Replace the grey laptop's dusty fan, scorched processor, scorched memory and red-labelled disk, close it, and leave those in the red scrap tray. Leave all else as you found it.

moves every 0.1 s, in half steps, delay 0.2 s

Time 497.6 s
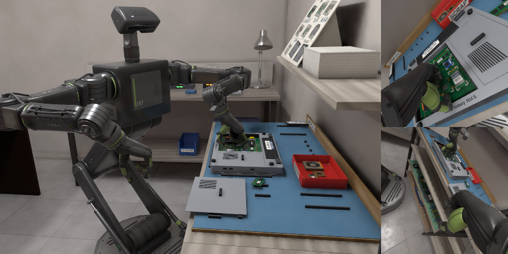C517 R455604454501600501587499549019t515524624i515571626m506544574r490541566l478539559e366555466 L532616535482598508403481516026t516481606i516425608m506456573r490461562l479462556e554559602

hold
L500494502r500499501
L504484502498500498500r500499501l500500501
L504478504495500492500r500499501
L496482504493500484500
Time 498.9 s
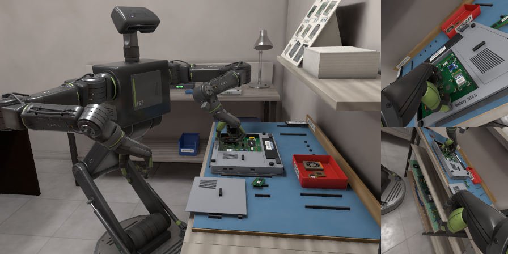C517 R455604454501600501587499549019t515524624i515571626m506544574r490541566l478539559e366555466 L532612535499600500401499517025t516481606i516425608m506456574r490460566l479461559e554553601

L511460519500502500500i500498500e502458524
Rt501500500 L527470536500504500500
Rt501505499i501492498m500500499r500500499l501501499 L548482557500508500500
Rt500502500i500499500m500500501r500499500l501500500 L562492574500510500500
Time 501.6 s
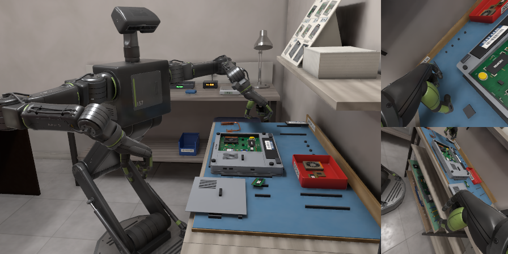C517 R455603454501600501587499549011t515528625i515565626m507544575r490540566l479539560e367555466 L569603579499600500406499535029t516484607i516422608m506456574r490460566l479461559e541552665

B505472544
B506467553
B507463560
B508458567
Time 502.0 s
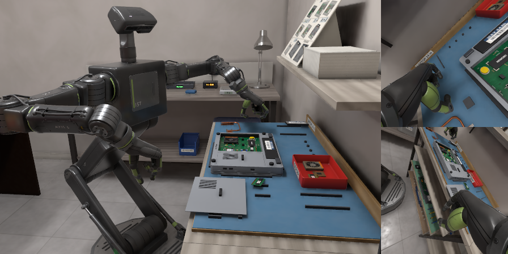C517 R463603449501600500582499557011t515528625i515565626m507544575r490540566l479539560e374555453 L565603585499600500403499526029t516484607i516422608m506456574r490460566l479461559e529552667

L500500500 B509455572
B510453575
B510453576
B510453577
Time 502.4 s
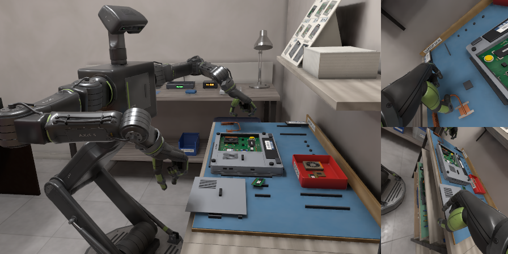C517 R481603442501600501569499573011t515528625i515565626m507544575r490540566l479539560e393555427 L553603595499600500400499506029t516484607i516422608m506456574r490460566l479461559e501552668

B510454575
B509456571
B508459565
B507463558
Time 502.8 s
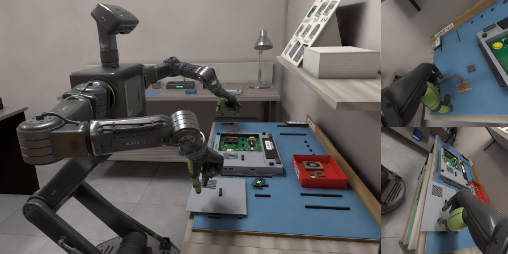C517 R506603437500600501547499588011t515528625i515565626m507544575r490540566l479539560e428555398 L536603604499600500402499480029t516484607i516422608m506456574r490460566l479461559e464552661

B506469550
B504475541
B503481531
B502488520
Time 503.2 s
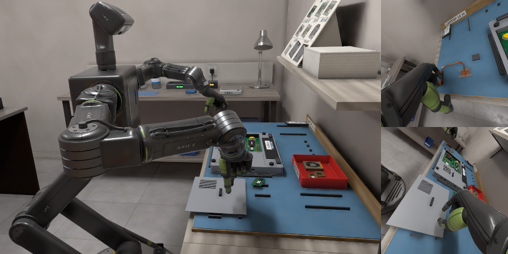C517 R521604437500600501533499594011t515528625i515565626m507544575r490540566l479539560e447556389 L525603606499600500406499465029t516484607i516422608m506456574r490460566l479461559e448552653

hold
hold
hold
hold
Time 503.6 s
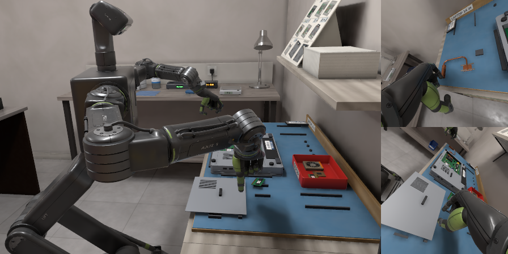C517 R528604439500600501527499596011t515528625i515565626m507544575r490540566l479539560e456555385 L521603608499600500409499459029t516484607i516422608m506456574r490460566l479461559e440552649

hold
R504500506500488500500
R509500517500474500500
R516500529500460500500
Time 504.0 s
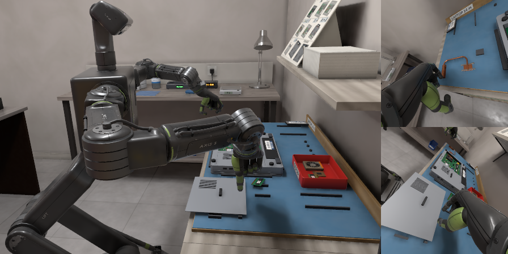C517 R528603439500600501527499596011t515528625i515565626m507544575r490540566l479539560e456555385 L521603608499600500409499459029t516484607i516422608m506456574r490460566l479461559e440552649

R523500534500448498500
R525500538500440498500
R525500540498440500500
R525498540498440500500
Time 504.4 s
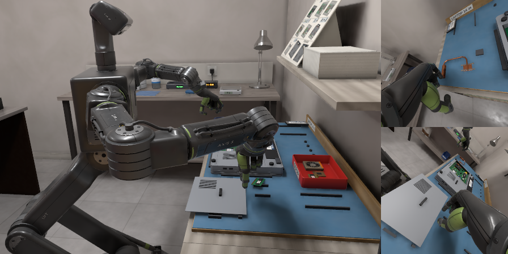C517 R531604444500600501499499600011t515528625i515565626m507544575r490540566l479539560e468558389 L521603608499600500409499459029t516484607i516422608m506456574r490460566l479461559e440552649

R523498540500440500500e579500558
R523500540500440498500
R525500540500438498500
R523500540498438500500
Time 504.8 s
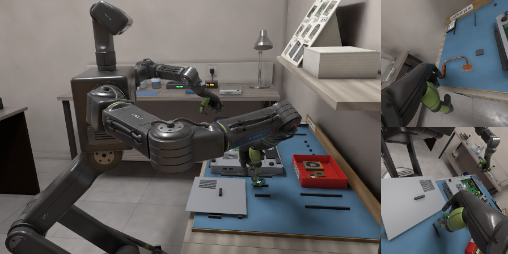C517 R537604453500600501454499589011t515528625i515565626m507544575r490540566l479539560e486559401 L521603608499600500409499459029t516484607i516422608m506456574r490460566l479461559e440552649

R523500538498442500500
R521502535500448498500
R516508529500456498500e539484559
R509520517500472500500e521486539
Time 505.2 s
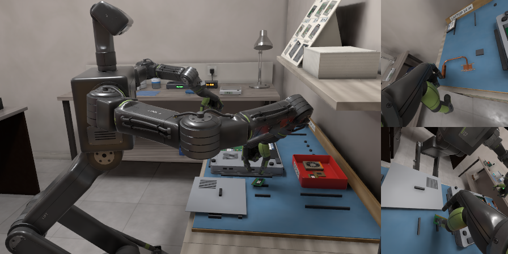C517 R543605462500600500419500559011t515528625i515565626m507544575r490540566l479539560e500560417 L521603608499600500409499459029t516484607i516422608m506456574r490460566l479461559e440552649

R504528506500486500500e507500519
R500522500
L498500498
hold
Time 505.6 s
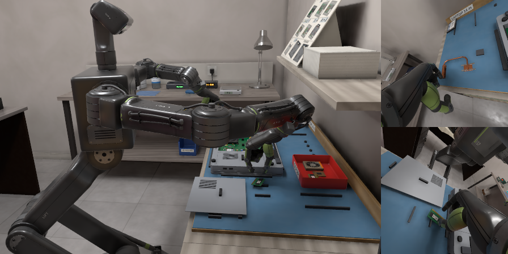C517 R545610467500600500407500537011t515528625i515565626m507544575r490540566l479539560e506559426 L521603608499600499409499459029t516484607i516422608m506456574r490460566l479461559e440551649

hold
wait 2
R500498496
hold
hold
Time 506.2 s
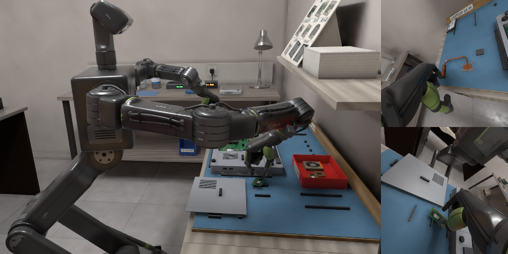C517 R546610467500600500407500538011t515528625i515565626m507544575r490540566l479539560e506559426 L521603608499600499409499459029t516484607i516422608m506456574r490460566l479461559e440551649

hold
R498502502490502501500
R500506506480504503500
R503508508474506504500e519488537
R503508508472506504500e519482541
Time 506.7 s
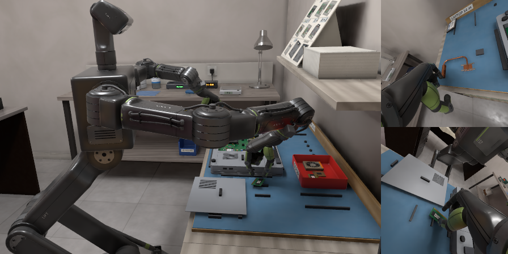C517 R546611467499600495408501539011t515528625i515565626m507544575r490540566l479539560e507558429 L521603608499600500409499459029t516484607i516422608m506456574r490460566l479461559e440551649

R501508508474506504500e517488541
R500508506476504504500
R500516502482502503500
R498522498490502503500
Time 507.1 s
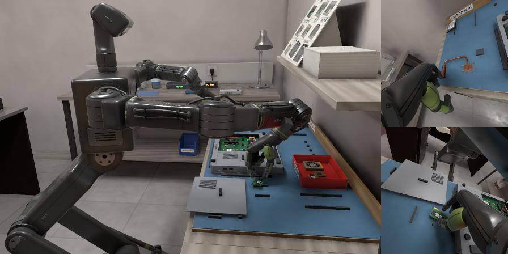C517 R546613468495597476409506542011t515528625i515565626m507544575r490540566l479539560e511556437 L521603608499600500409499459029t516484607i516422608m506456574r490460566l479461559e440553649

R498516496
hold
hold
hold
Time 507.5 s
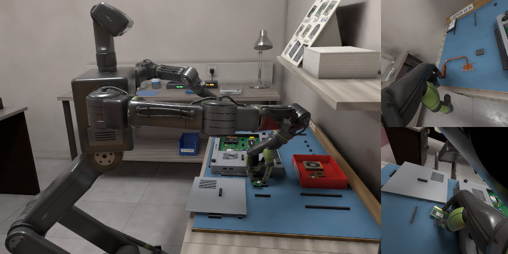C517 R546616468493595469410507543011t515528625i515564626m507544575r490540566l479539560e511558440 L521603608499600500409499459029t516484607i516422608m506456574r490460566l479461559e440553649

R498504496
R498508498t500502500i500495500
Rt500503500i500498500
R500506496t501508498i501495498m500500499r500500499l500500499
Rt500512497i501492497m500500497r500500497l500500497
Rt501512497i502490497l501500497
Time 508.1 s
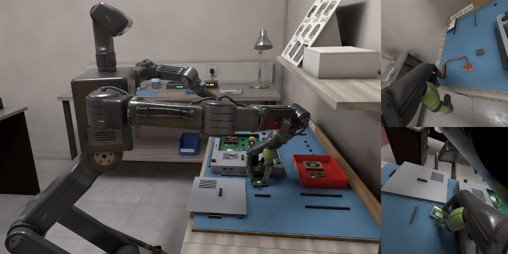C517 R546616468493595469410507543011t515528625i515563626m507544575r490540566l479539560e511558440 L521603608499600499409499459029t516484607i516422608m506456574r490460566l479461559e440553649

Rt500511497i501489497m500500497r500500497
Rt500510497i501490497m500500497r500500497l501501497
hold
Rm500500497r500500497
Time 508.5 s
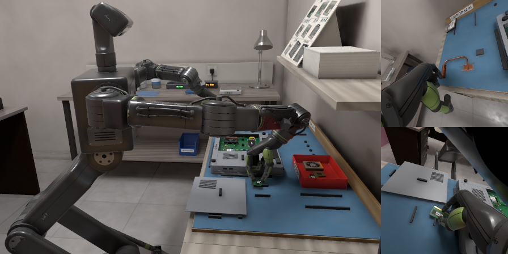C517 R546616468493595469410507543005t516533624i516561625m507544571r490540563l479539557e511558440 L521603608499600499409499459029t516484607i516422608m506456574r490460566l479461559e440553649

Rm500500497r500500497l500500498
R498498496
R498488496m500500497r500501497l500500498
R498468496e500478494
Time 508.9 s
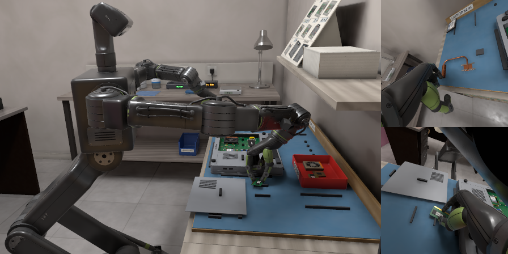C517 R546616468493595469410507543005t516533624i516561625m507544568r490540560l479540554e511558440 L521603608499600499409499459029t516484607i516422608m506456574r490460566l479461559e440553649

R498452500500502498500t501507499i501494499m500500497l500501498e500462496 Le500500498
R499450510502512494500t501504499i501496499r499501499l500501499e497466492
R500460522503526492500m499500500r499501500l500501501e495476488
R503476536505542488500m500500502r500501501
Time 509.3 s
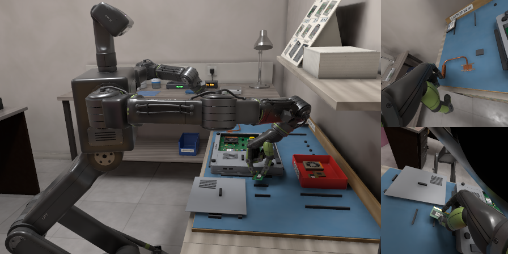C517 R546609468493595469411508544004t515534624i516561625m507544564r490541557l479541552e511553439 L521603608499600500409499459029t516484607i516422608m506456574r490460566l479461559e440553649

R506490548505554484500i500496499m500500502r500500502l500500502
R506496554507560481500
R504498556507564481500t501505499i501494499
R504498556507566483500t501506498i501493498m500500499r500501499l501500499
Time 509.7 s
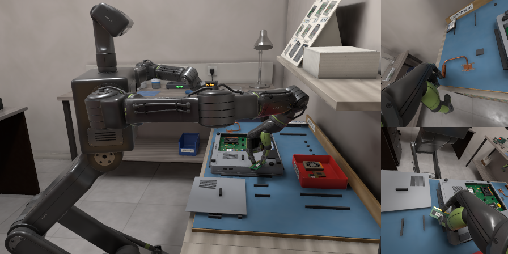C517 R548605478494597475432515572004t515533624i516561625m507544566r490542559l478541553e510550435 L521603608499600499409499459029t516484607i516422608m506456574r490460566l479461559e440553649

R506496556509564483500t501508498i501492498m500501498r500501498
R506498556509564483500t501509497i501491497l500501498
R506498556507566485500t501510497i501490497m500501498r500501498e488486479
R504498556509566487500e491482485
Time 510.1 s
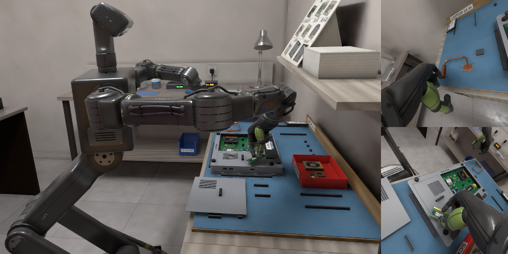C517 R550604491495598482476516596005t515533624i516561625m507545564r490542558l479541553e507549428 L521603608499600499409499459029t516484607i516422608m506456574r490460566l479461559e440553649

R504498556509566489500e493478492
R506500556509566491500e498468506
R506498558509566491500e503462520
R506498556507566491500
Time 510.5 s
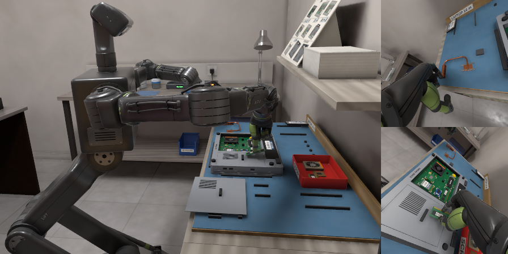C517 R551604504497599490526511596005t515533624i515561625m507545563r490543556l478542551e505546425 L521603608499600500409499459029t516484607i516422608m506456574r490460566l479461559e440553649

R506498554508566493500
R506496554510566495500
R506496556512566497500
R506498556512568499500
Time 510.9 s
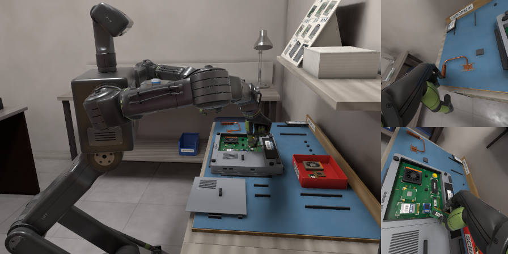C517 R553604517499600497569503572005t515533624i515561625m507545563r490543556l478542551e506537432 L521603608499600500409499459029t516484607i516422608m506456574r490460566l479461559e440553649

R508498554510568499500
R508496556510568499500e517498587
R506496556512568501500e511496591
R504498552512562503500
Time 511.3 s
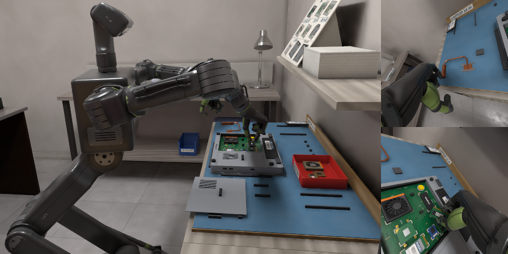C517 R555604530500600506595499531005t515533624i515561625m507545563r490543556l478542551e510534446 L521603608499600500409499459029t516484607i516422608m506456574r490460566l479461559e440553649

R503504544508552503500
R502518528506536502500t501508498i501492497l500500499
R501530514504518500500t501505499i501495499
R500522502502508500500t501504499i501496499m500499501r500499500l501499501
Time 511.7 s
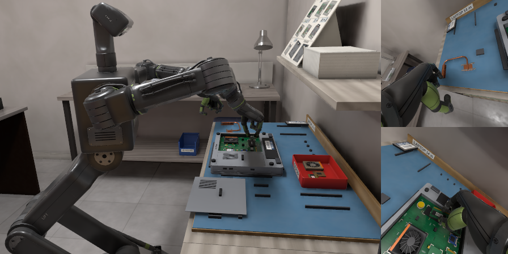C517 R557605541501599513599500488005t515533624i515561625m507545563r490543556l478542551e512535464 L521603608499600499409499459029t516484607i516422608m506456574r490460566l479461559e440553649

R498508498m500499502r500499502l501499502
Rm500499503
Rl500500502
hold
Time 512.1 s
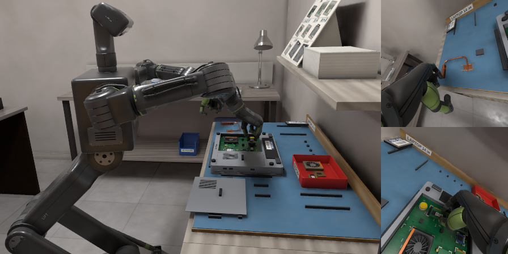C517 R557609542502599514598501482004t515533624i516561625m507544564r490542557l478541552e513538468 L521603608499600500409499459029t516484607i516422608m506456574r490460566l479461559e440553649

R498498498504500500500
R500500500508500499500
R500502500512500499500
R498502498512498497500m500500501r500499501l501499500
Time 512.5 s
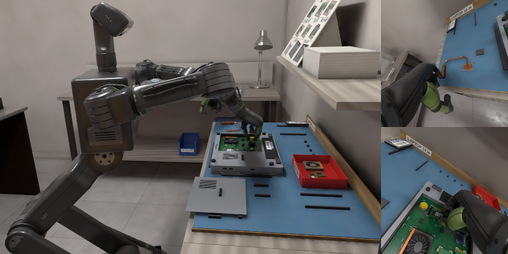C517 R557609542502599516598501482004t515533624i516561625m507544566r490542558l478541554e513539468 L521603608499600499409499459029t516484607i516422608m506456574r490460566l479461559e440553649

R498502498512500497500
R498502498512500499500
R500500500510500499500
R500500500510500497500
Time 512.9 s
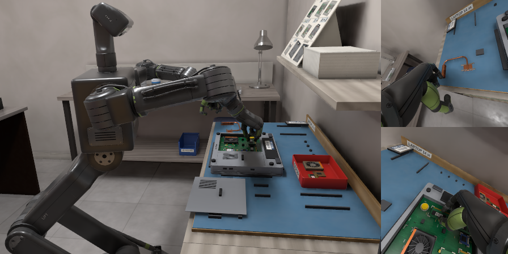C517 R557610543504597524598501482004t515533624i516561625m507544567r490541559l479540554e513540464 L521603608499600499409499459029t516484607i516422608m506456574r490460566l479461559e440553649

hold
hold
R498498498
hold
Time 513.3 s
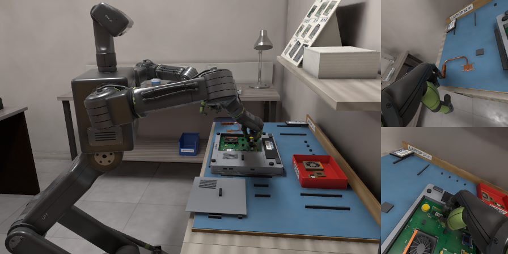C517 R557611543505595529598501483004t515533624i516561625m507544567r490541559l479540554e513542462 L521603608499600499409499459029t516484607i516422608m506456574r490460566l479461559e440553649

hold
R498502496502500500500
R498504496504502500500e500500500
R500504496
Rt500505499i500495498
